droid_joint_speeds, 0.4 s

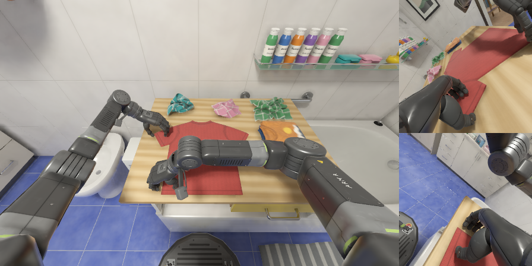R joints 68 13 -87 106 65 -59 2, 313 125 843, 0 -3 -100, -1 100 -3, 48, tips 15 15 124, 21 78 126, 4 78 125, -12 79 122, -28 81 109. L joints 59 25 -36 50 85 -88 -80, 573 200 841, 0 -11 -99, -1 99 -11, 48, tips 15 -15 124, 21 -78 126, 4 -79 125, -12 -79 122, -28 -81 109. Torso joints 284. Base. Head 0 45. Camera 97 2 1373, 67 0 -74, 0 -100 0

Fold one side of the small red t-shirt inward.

[-0.02, 0.00, -0.02, -0.02, -0.02, 0.02, -0.01, 0.50, 0.000, 0.000, 0.000, 0.000, 0.000, 0.000, 0.000, 0.000, 0.000, 0.000, 0.000, 0.000, 0.000, 0.000, 0.000, -0.01, -0.01, 0.00, -0.02, -0.01, 0.02, -0.02, 0.50, 0.000, 0.000, 0.000, 0.000, 0.000, 0.000, 0.000, 0.000, 0.000, 0.000, 0.000, 0.000, 0.000, 0.000, 0.000, 0.000, 0.000, 0.000, 0.000, 0.00, 0.00]
